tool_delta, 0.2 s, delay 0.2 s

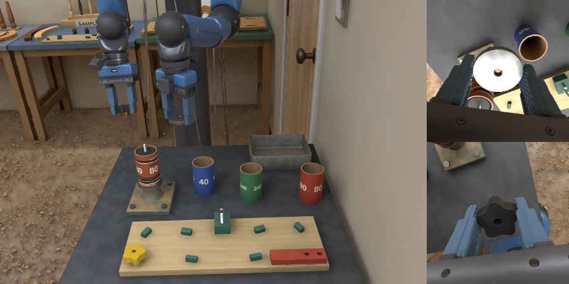R -265 444 1012, 5 97 -24, -98 9 16, 44. L -106 436 935, -1 100 -1, 80 0 -60, 57. Base. Camera 640, -2 48 88, 100 4 0

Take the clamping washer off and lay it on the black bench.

R500501500500500500488 L531457562500501514489 B500500500
